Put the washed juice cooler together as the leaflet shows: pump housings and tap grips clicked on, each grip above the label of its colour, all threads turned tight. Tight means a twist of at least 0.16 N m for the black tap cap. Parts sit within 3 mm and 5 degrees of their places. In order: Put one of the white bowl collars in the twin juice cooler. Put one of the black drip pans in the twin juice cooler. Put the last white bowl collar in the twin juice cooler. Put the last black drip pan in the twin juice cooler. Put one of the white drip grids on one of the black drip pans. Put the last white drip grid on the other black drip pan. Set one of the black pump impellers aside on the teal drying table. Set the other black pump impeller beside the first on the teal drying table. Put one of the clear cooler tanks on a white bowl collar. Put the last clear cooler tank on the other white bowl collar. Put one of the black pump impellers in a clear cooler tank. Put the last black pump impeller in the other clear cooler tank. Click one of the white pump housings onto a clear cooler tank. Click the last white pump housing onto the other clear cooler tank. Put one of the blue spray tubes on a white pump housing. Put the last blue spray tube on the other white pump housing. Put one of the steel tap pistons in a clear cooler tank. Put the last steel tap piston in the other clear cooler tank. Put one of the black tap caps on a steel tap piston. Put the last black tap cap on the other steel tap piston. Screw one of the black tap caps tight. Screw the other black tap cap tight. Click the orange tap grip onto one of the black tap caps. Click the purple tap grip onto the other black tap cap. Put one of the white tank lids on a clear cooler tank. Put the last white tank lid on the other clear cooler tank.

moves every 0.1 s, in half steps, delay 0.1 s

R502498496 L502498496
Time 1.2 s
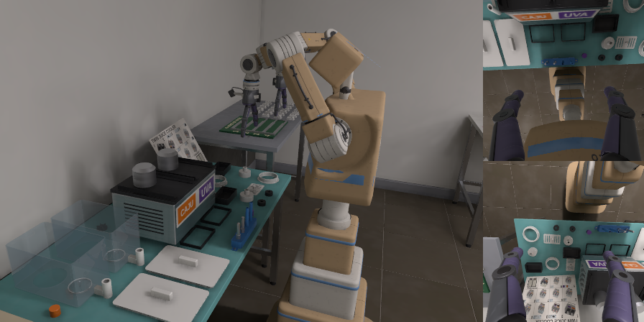C521 R548601670500600500466500406127t500426646i500574647e599531692 L513602600500600500534500594126t500575646i500426647e537527544

R502496499
R504494502500502500500
R507492509500504503500
R511490520498506504500e522500508
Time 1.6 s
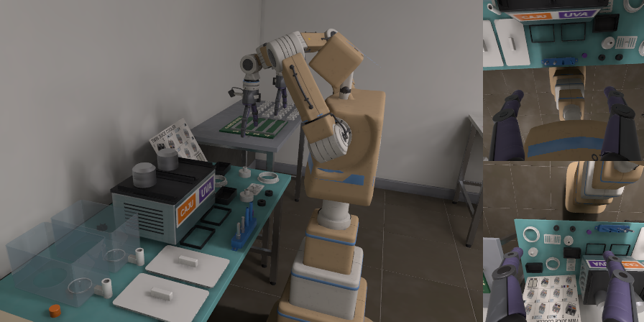C521 R549601671500600500465500406127t500426646i500574647e599531692 L513602600500600500534500594126t500575646i500426647e537527544

R514488527497510505500e532498508
R519486533497512505500e539500510
R524484540494514505500e546504512
R530484545491516507500e554508516
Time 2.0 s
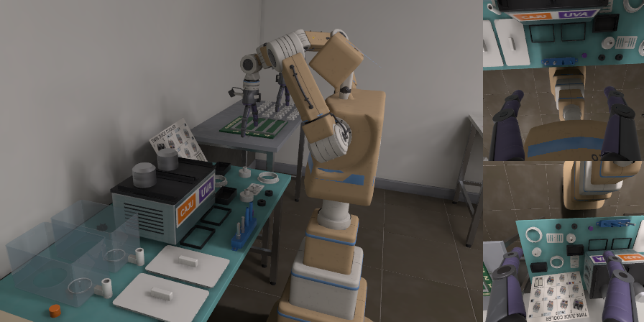C521 R552598678496600497458495409127t500426646i500574647e606531694 L513602600500600500534500594126t500575646i500426647e537527544

R533486545489518509500e561514518
R539488546486518511500e565520520
R543494545482516512500e571528522
R544502539477514513500e571536525
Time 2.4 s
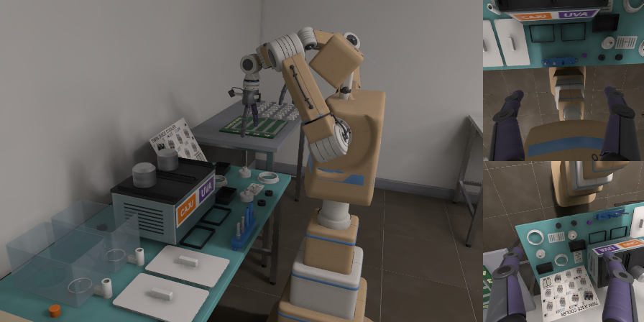C521 R559596688487598487448482416127t500426646i500574647e620534699 L513602600500600500534500594126t500575646i500426647e537527544

R543508532474512513500e568546525
R540516524471510515500e565558527
R534524511467504516500e558568528
R527530499462498517500e549578530
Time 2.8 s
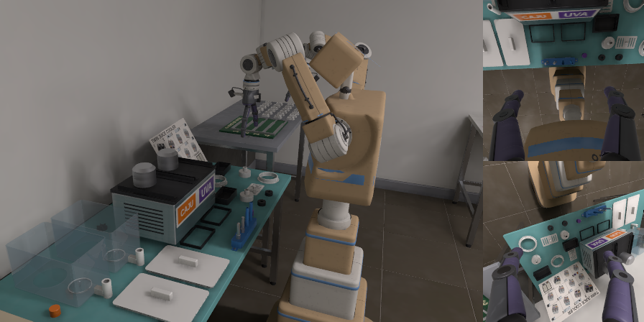C521 R567599695475591468445459427127t500426646i500574647e636545705 L513602600500600500534500594126t500575646i500426647e536527544

R516534488462494517500e532582531
R504536473461488518500e516590533
R496536460462480520500e502590532
R488532446462472520500e485588532
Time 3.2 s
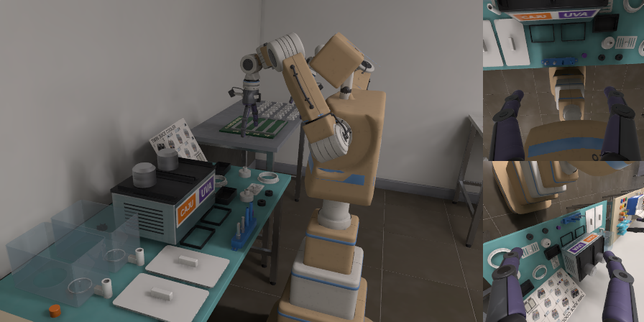C521 R569606691466573441457432440127t500426646i500574647e644564712 L513602600500600500534500594126t500575646i500426647e536527543

R478528441467472519500e467584529
R467530449474478513500e452572526
R456532458485486504500
R451532465495490497500e432542521
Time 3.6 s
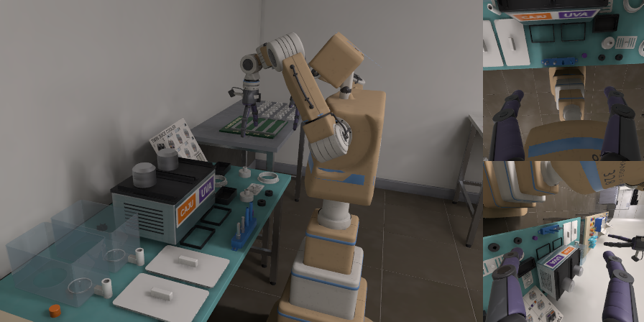C521 R563613680472554421477416451127t500426646i500574647e639582718 L513602600500600500534500594126t500575646i500426647e536527543

R450528463502488496500e423526515
R450524463509486495500e416510510
R454524465515488493500e421494507
R458522470521488494500e424480504
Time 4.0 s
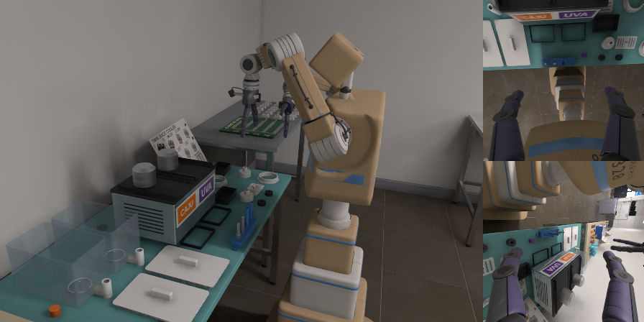C521 R552620673481557420478418447127t500426646i500574647e622588721 L513602600500600500534500594126t500575646i500426647e536527543

R463518479526488494500e427464494
R467516488531490494500e433450490
R472512500536492494500e436444484
R476508511539496494500e445438480
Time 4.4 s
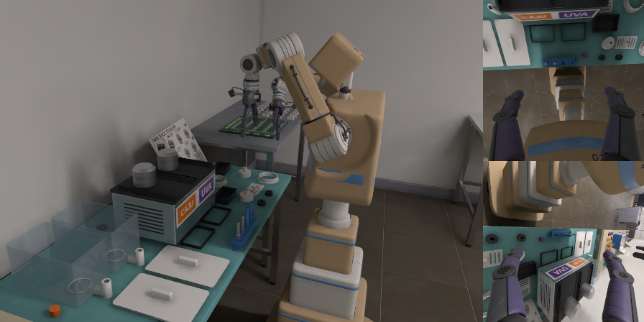C521 R544625670491572431480431430127t500426646i500574647e607580721 L513602600500600500534500594126t500575646i500426647e536527543

R479502525542498495500e457432478
R482496535543502496500e463430473
R485490542542504498500e475432472
R489484547540506499500e481434469
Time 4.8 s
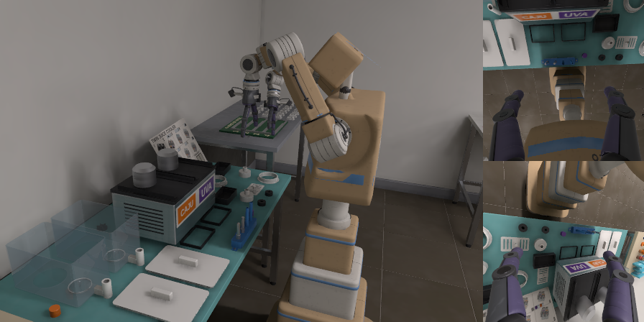C521 R539626677495590456478456413127t500426646i500574647e598567716 L513602600500600500534500594126t500575646i500426647e536527543

R493478552540508499500e487436467
R495472555537508499500e492440468
R499470550531508501500e496448470
R500470546530508502500e499456473
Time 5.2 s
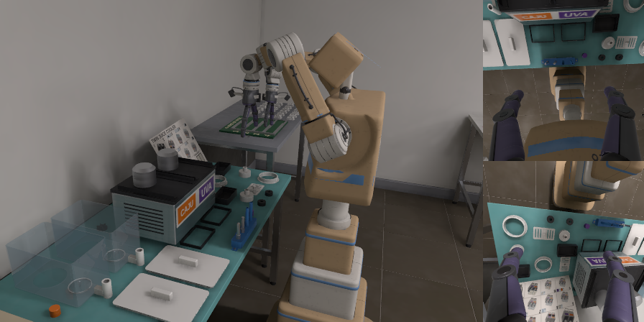C521 R537622690494598481473480406127t500426646i500574647e596553710 L513602600500600500534500594126t500575646i500426647e537527544

R502472542527508502500e500464477
R503474533521508501500e499470480
R504478525516506500500e499478483
R502482516511504501500e500486487
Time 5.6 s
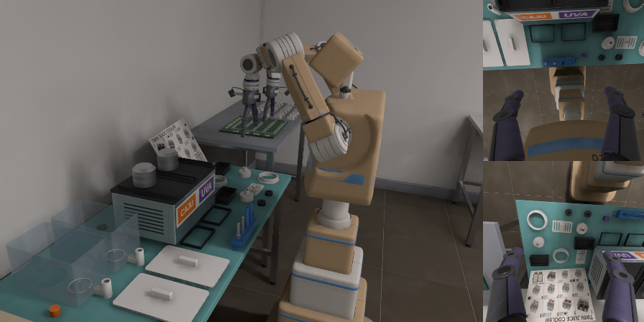C521 R538616699492600499467496406127t500426646i500574647e597545705 L513602600500600500534500594126t500575646i500426647e536527544

R502488509e498492491
hold
hold
hold
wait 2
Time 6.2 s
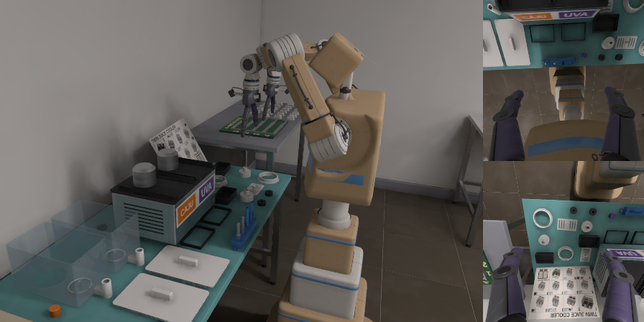C521 R538615701492600502466500406127t500426646i500574647e597543703 L513602600500600500534500594126t500575646i500426647e537527544

R504494492
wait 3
Lt500501500i500499500
Lt500507496i500493496
Lt500516490i500483491
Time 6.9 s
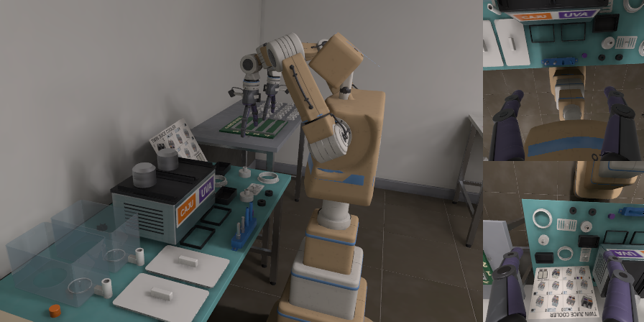C521 R538615701492600502466499406127t500426646i500574647e598543703 L513602600500600500534500594126t500575646i500426647e537527543

Lt500522484i500476485
Lt500521484i500478485
Lt500513489
Lt500505495
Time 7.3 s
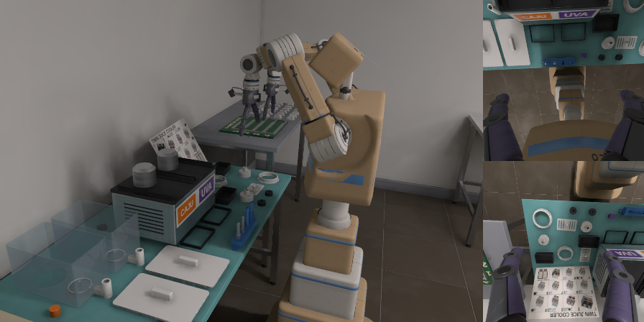C521 R538615701492600502466499406127t500426646i500574647e598543703 L513602600500600500534500594126t500597631i500404634e537527543

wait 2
Rt500499500i500501500
Rt500493496i500507496
Rt500483490i500517491
Rt500477483i500524485
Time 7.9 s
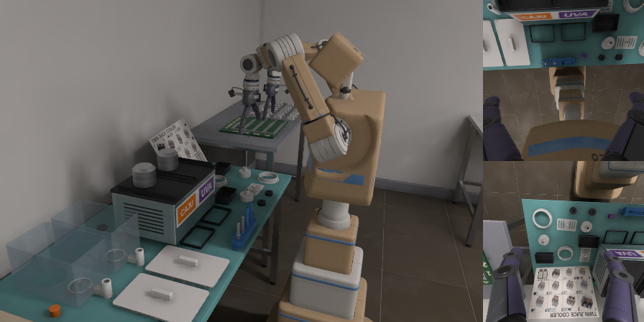C521 R538615701492600502466499406127t500424645i500575646e598543703 L513602600500600500534500594126t500601626i500398629e537527543

Rt500479484i500522485
Rt500488489i500514489
hold
hold
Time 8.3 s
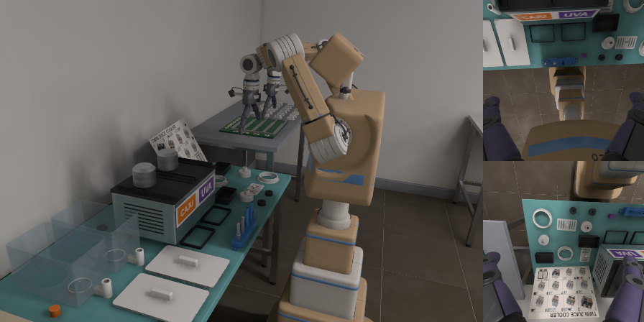C521 R538615701492600502466499406127t500399628i500599631e598543703 L513602600500600500534500594126t500601626i500398629e537527543

hold
R505518509502500503500t500510508i500489506 L494496489500482500500
R509544524504500505500t500512510i500487508e516522523 L484498480500462500500
R512572534503502508500t500512509i500487508e519538533 L477504467500444497500
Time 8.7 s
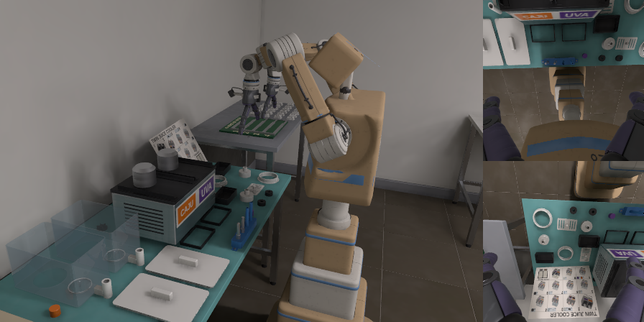C521 R538616702491600503466500406127t500400628i500599631e598544704 L513602599500600500529500596126t500601626i500398629e536527543

R511592537503502508500t500512509i500488508 L475510456500434497500
R511600537503500508500t500511508i500488508 L477512449499430498500
R513600538503500508500t500510507i500489507e514574540 L482510445499430498500
R514598540503500508500t500510506i500489506e516586539 L487508442502432499500
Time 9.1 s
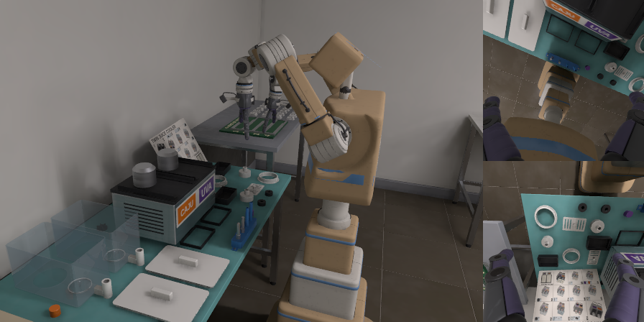C521 R540635710487599505466500406127t500416640i500583641e602554712 L507604591502600500483500598126t500601626i500398629e529529536

R515600544503500508500t500510504i500490504e517594535 L489506437502430499500
R515600547503500508500t500508502i500497502e521588527 L487502436500428497500
R515600547503500508500t500499500i500496501e521582519 L488500433500428497500
R516598546505500509500t500498500e518570513 L489500432500430497500e494500441
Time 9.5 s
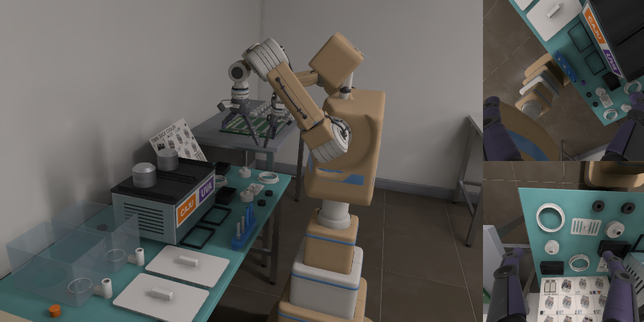C521 R542657720482598506466500406127t500428646i500572647e606572719 L504606579502600503435499576126t500601626i500398629e522531523

R515598544505500509500t500500499e513556507 L490500429500430497500e501500440
R513602536503500508500t500503501i500497501e502554503 L488500428502430499500e498508440
R508602527504500505500t500510502i500488503 L483502424500430500500e499512437
R504588515504500505500t500504501i500495501 L479502422500428500500e508506440
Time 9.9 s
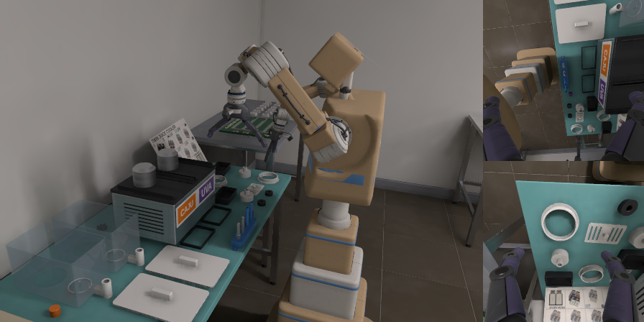C521 R545680729478597508466500406126t500428646i500570647e608585721 L501606564502600505406500533126t500601626i500398629e521532508

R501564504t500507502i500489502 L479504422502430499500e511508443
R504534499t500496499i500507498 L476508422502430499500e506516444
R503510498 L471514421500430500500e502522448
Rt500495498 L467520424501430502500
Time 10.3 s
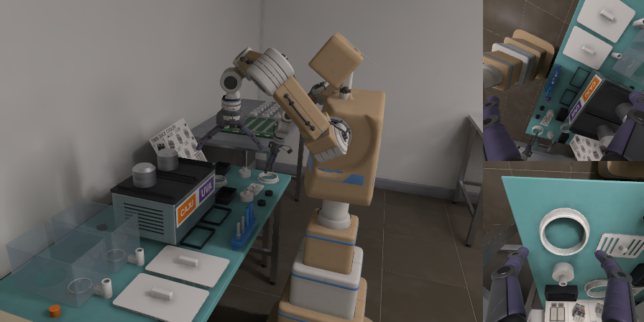C521 R545695731476597509466501406111t500434648i500561649e605592721 L496608548499600507402500480126t500601626i500398629e523535493

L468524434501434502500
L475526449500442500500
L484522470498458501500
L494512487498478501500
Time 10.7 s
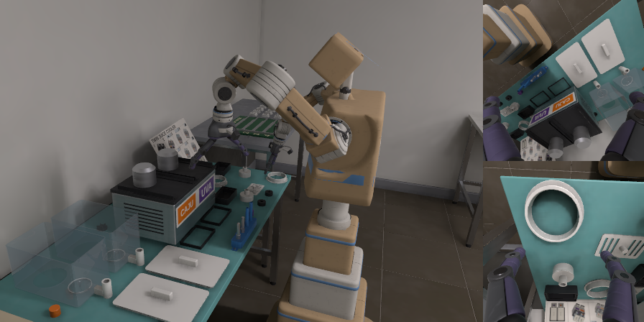C521 R545695731476597509466501406124t500429646i500569647e605592721 L489613534496600507423501436126t500601626i500398629e522541484

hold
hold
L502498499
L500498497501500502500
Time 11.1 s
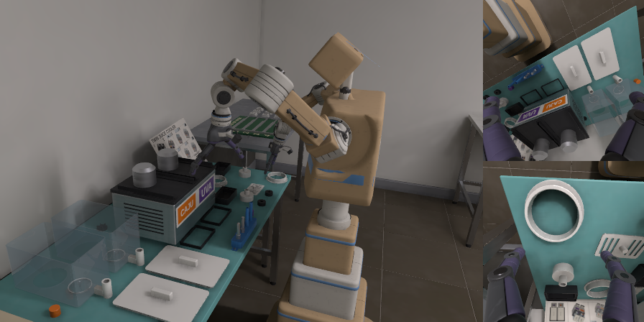C521 R545695731476597509466501406124t500429646i500569647e605592721 L488615533494600506430500429126t500601626i500398629e522542483

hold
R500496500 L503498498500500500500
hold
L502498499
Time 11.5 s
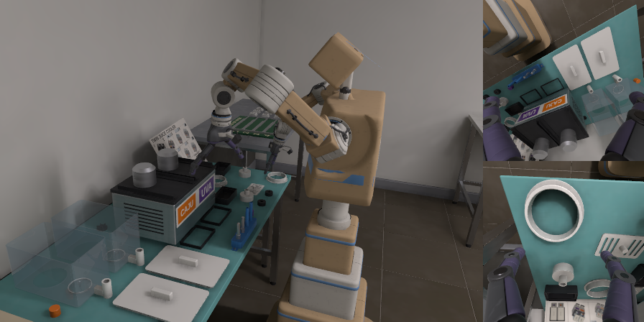C521 R545695731476597509466501406124t500429646i500569647e605592721 L488615533494600506430500429126t500601626i500398629e522542483

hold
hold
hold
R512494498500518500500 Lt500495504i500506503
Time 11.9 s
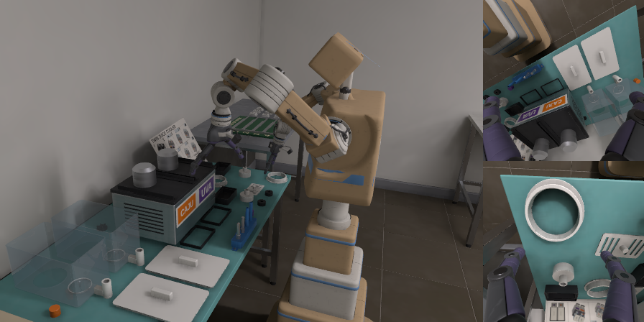C521 R545695732476597509466501406124t500429646i500569647e605592721 L488615533494600506430500429126t500601626i500398629e522542483

R523490500500536500500
R537492501500550500500 Lt500495504i500506503
R547496501500556500500 Lt500499501i500501501
R543500499498550501500 Lt500495503i500506504
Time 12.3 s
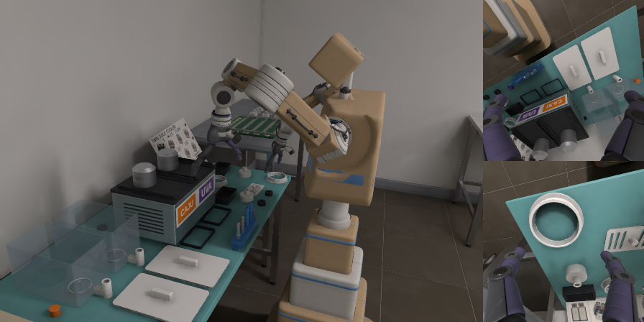C521 R551694732479597516441500419124t500429646i500570647e608592721 L488615533494600506430500429126t500596630i500406634e522542483

R531502501500538500500 Lt500498502i500501500
R516500500500520500500 Lt500497502i500507504
R506498498500506500500 Lt500500501i500498498
hold
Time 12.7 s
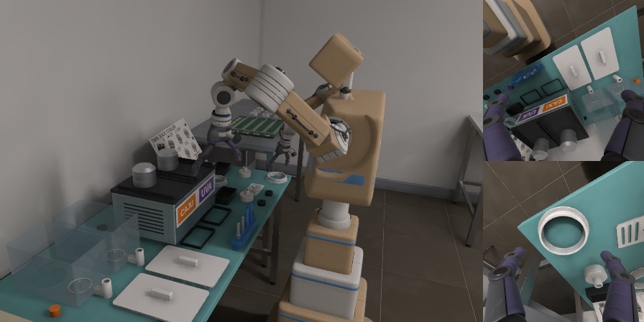C521 R556695733483597519424500435124t500429646i500570647e612593721 L488615533494600506430500429126t500594633i500410636e522542483

Li500496498
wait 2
L503496498
L503496495
hold
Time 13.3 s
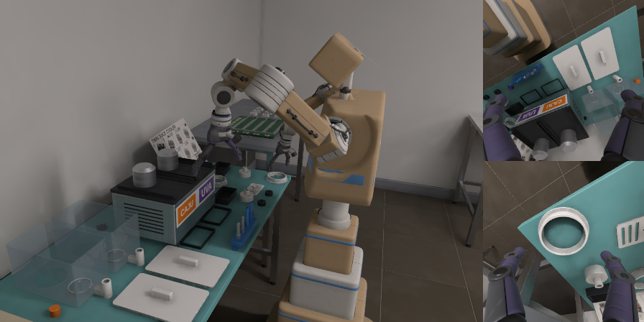C521 R556695732483597520424500435124t500429646i500570647e612593721 L488615533494600506430500429126t500594633i500406634e522542483

hold
hold
R500516500
R500536500
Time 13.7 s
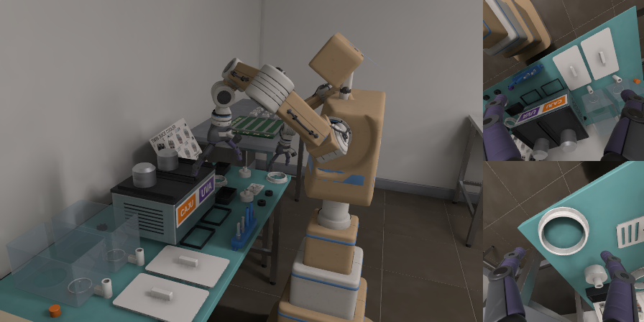C521 R556695732483597520424500435124t500429646i500570647e612593721 L488615532494600506430500429126t500594633i500406634e522542483

R502544499 L502498499
R502542499
R502538499500500500500
R502532496
